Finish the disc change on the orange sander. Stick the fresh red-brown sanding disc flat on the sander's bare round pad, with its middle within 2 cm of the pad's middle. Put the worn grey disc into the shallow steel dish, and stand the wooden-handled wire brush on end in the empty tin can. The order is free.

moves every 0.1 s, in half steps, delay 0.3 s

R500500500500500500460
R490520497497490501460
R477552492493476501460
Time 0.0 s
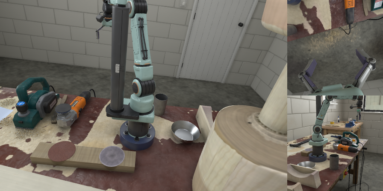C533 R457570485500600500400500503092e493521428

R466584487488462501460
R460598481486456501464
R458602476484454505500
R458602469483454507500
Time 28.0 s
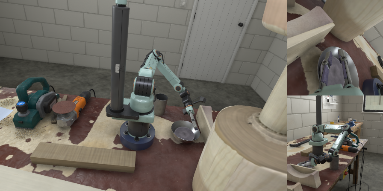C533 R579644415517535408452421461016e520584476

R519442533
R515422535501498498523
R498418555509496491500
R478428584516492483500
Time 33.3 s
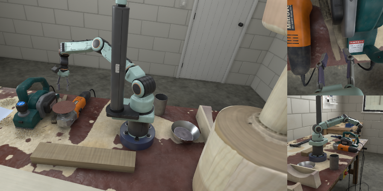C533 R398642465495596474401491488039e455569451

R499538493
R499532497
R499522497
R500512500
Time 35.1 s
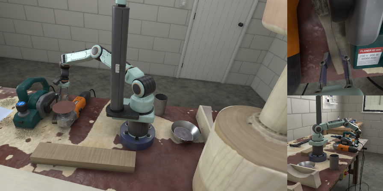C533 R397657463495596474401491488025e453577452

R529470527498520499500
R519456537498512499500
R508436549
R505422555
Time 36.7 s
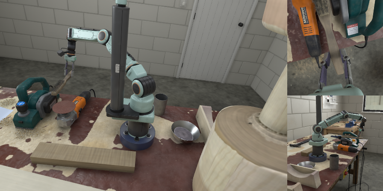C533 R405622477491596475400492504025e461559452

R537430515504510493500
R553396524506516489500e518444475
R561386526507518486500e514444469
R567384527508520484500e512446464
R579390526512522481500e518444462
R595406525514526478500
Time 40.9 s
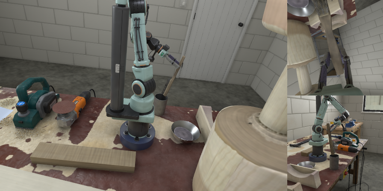C533 R548581454583548472534498594025e493520423

R491586504
R488596505500500500500
R488596505
R487584502
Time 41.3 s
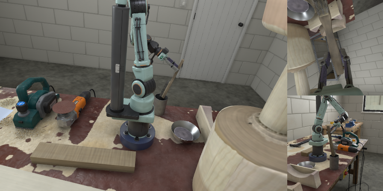C533 R547587454583550476530497595025e493520424

R490568502
R492550503
R496538503499500502521
R496524503
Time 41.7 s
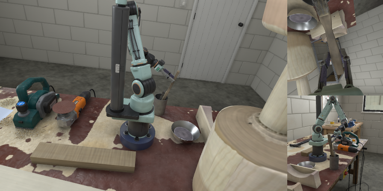C533 R546603455583550476530497595025e485527435

hold
hold
hold
hold
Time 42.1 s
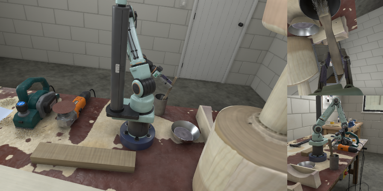C533 R545610455583550475530497595025e482531440

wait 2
R478492507
R452484513
R427470523
R419462525
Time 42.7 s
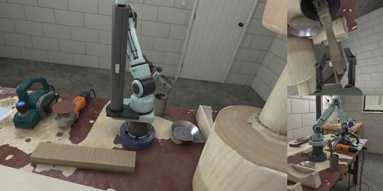C533 R544611456583551475530497595046e482531441

R415452528
R419444525500500500540
R427436523500500500540
R439432517500500500540
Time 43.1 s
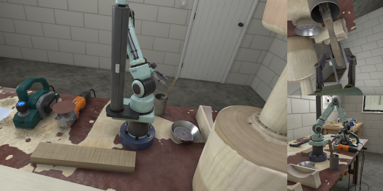C533 R535607459583551476530497595046e480529436

R451438515500500500540
R463450510500500500529
R478468507
hold
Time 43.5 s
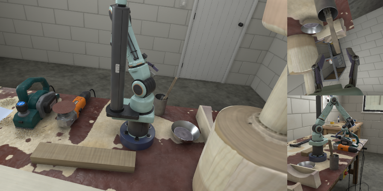C533 R522597463583551476530497595063e477528430

hold
hold
hold
hold
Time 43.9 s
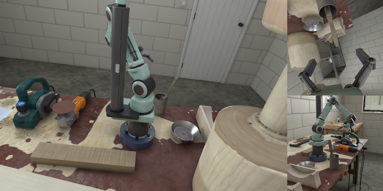C533 R517590464583551476530497595092e475528428

hold
hold
hold
hold
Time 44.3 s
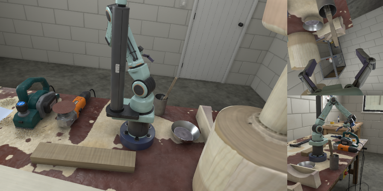C533 R517590464583551476530497595092e475528428

hold
hold
hold
hold
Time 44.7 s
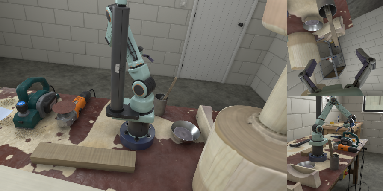C533 R517590464583551476530497595092e475528428

done
